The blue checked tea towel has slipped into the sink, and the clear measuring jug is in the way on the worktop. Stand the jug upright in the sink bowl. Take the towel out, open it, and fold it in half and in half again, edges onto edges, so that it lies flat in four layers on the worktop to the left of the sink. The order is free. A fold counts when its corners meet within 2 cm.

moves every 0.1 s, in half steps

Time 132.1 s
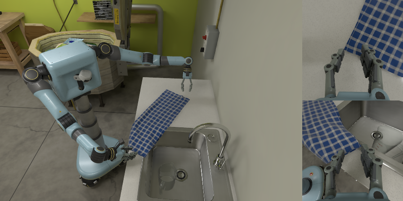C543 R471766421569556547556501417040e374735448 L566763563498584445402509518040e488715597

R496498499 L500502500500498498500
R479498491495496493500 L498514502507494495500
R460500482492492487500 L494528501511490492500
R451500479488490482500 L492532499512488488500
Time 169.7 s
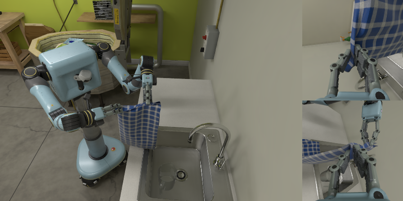C543 R462678419573529562555421472003e377707432 L495675428505546411494589546005e463715513

R490558442501518506500 L494558443
R489554448501516506500 L493552449502498498500
R489550452499516506500 L492548454504498499500
R490546456499516506500 L494546461504498499500
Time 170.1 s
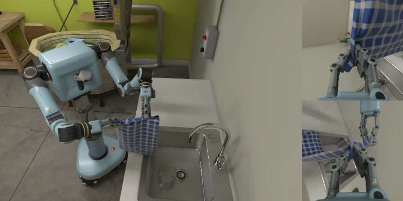C543 R460690408579531553554423465003e372712430 L494686416505548413494588548005e456717509

R490542460501514506500 L495542463502496498500
R491540464501512506500 L497538467502496498500
R492536469501512506500 L496534473503498496500
R493524481 L496520485
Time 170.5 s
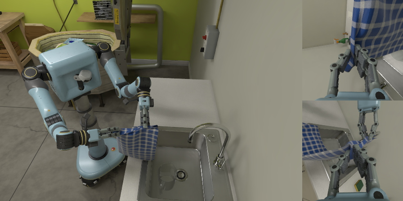C543 R459698402582533547554426460003e368715429 L493694409507550414495587550005e452719506

R495510493500504502500
L502500502
hold
R496500497
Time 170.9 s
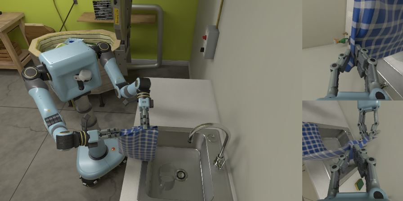C543 R459698401582534546553426460003e368716429 L493695409508550414495587549005e451719506

hold
hold
L501498504
hold
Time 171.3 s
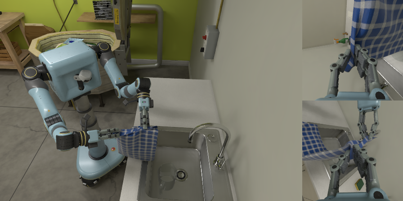C543 R459698401582534546553426459003e368716429 L493695409508550414495587549005e451719506

hold
hold
hold
hold
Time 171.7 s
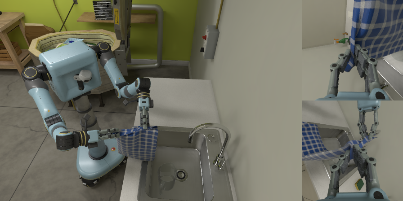C543 R459698401582534546553426459003e368716429 L493695409508550414495587549005e451719506

hold
hold
hold
R499494490500504502500 L505494493
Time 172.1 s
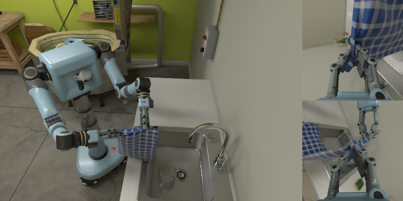C543 R459698401582534546553426459003e368716429 L493695409508550414495587549005e451719506

R501490480500506500500 L506490485498498500500
R502490474502508500500 L507488481
R501490476502508502500 L507488481498498498500
R503488476499508504500 L509488481498498498500
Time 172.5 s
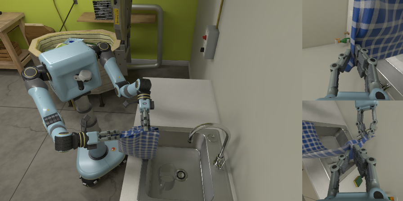C543 R460696396584534543552426456003e368713428 L494692404509549413495587549005e452715504

R503488476499508504500 L509486481496498497500
R503490476500510502500 L509488481496496499500
R501490476500510502500 L507486481
R501488476502508502500 L507486481498498498500
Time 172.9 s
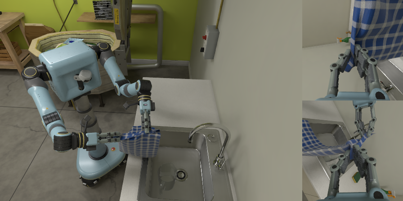C543 R462693392586535538550427453003e369709427 L496690399510547412494588547005e452710503

R501488478502508502500 L507488483496496497500
R500494486 L505492491
hold
hold
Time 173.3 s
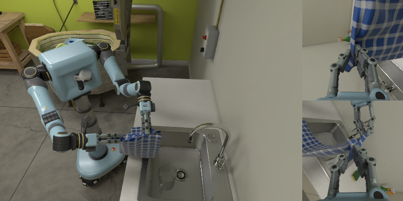C543 R462692390586535536549428452003e369706426 L496689397512546412494589546005e452708502

L502498502500500498500
hold
hold
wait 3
R497498495 L502496502
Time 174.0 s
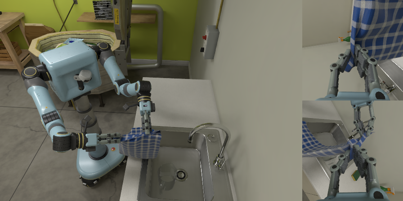C543 R462692390586535536549428452003e369706426 L496689397512546412495589546005e452708502

R501492494500502500500 L506490501
R503484492 L510484497498498500500
R505482491500504500500 L513480496
R505482491 L513480496496498499500
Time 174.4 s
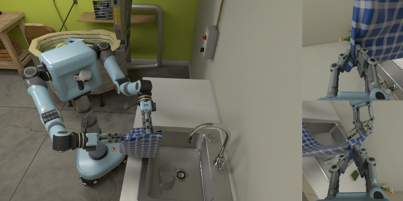C543 R464690388587534535548427451003e370703425 L498687396512546412494589545005e453705502

R505482491498504502500 L512480498496496497500
R505482491498504502500 L510482497
R507482491500506502500 L511480495498496500500
R505484491 L511480495496496499500
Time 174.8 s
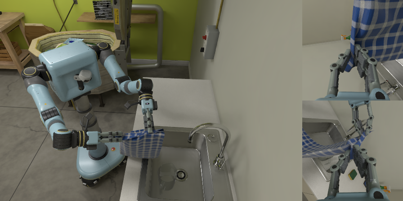C543 R466686387588535533548427451003e371698425 L500683394514544411494590543005e454701501

R501490492 L508488499
R499496496
hold
hold
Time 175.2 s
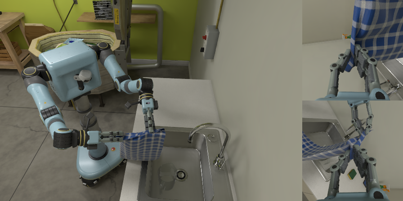C543 R467685386588535533547427450003e372696425 L500682394515543411494590542005e454700501

hold
hold
hold
hold
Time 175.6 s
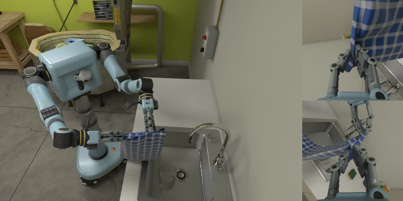C543 R467685386588535533547427450003e372696425 L500682394515543411494590542005e454700501

hold
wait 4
R483522493500500502500 L488520498502502500500
R471546490502498502500 L477542493504504503500
R467558487 L471554492504504503500
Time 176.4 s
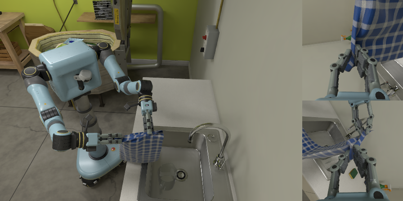C543 R464690386587535534548428450003e370700425 L498686393513544411494590544005e453703501

R469558489500498502500 L475552494506504501500
R474556498500496502500 L480552501506504501500
R479554505 L483550508506502503500
R483554508500498502500 L488552512506502503500
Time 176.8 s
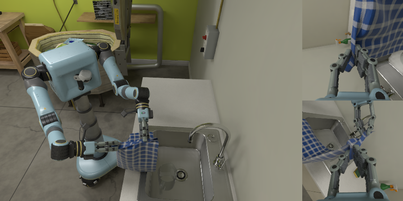C543 R460701385586535536550428451003e366709425 L493698393510548413493588547005e449710501

R484552510500496502500 L490552513506504501500
R484552514 L492550515506504501500
R486552516500498500500 L491548517506502501500
R487550518500496500500 L491550519508502501500
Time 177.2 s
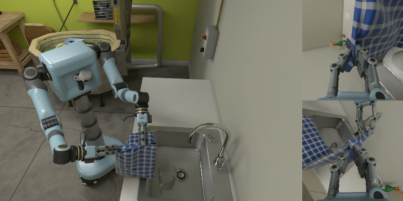C543 R457713388586535538551428453003e363718427 L491709395507552415494586551005e447717503

R488546516500496502500 L493546517508502501500
R492530511 L496528512
L499510506
hold
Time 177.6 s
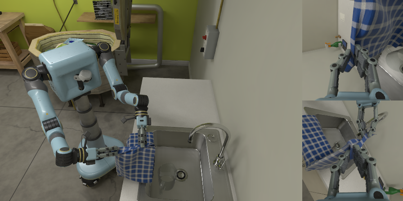C543 R456719391585536539552428454003e362723429 L490715397506554416494584554005e446721504

R496500499
R496502499500500500500
hold
hold
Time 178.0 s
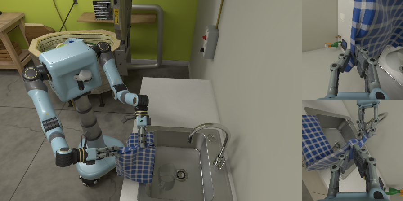C543 R456719391585535540552428454003e362723429 L490716397506555416494584554005e446721504

hold
hold
hold
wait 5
R493514521500496500500 L497516522502502500500
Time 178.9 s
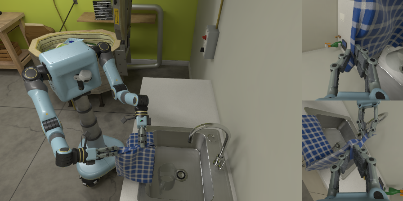C543 R456719391585535540552428454003e362723429 L490716398506555416494584554005e446721504

R488530543500492498500 L492532541506504501500
R486538553498490498500 L493540551506506501500
R488540555498490498500 L493540551506506501500
R490542555499490496500 L495544552508506501500
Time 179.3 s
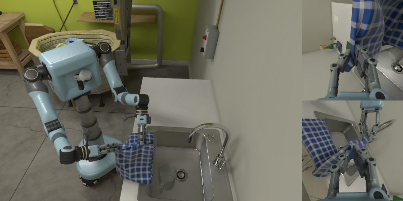C543 R454727402583534545553426458003e360733434 L488725408503558419496581558005e444730509

R492544555499490496500 L494544554508506501500
R494546558498490498500 L496546556508504499500
R495548560500490498500 L496550558510504499500
R497550560501490496500 L497552560510504499500
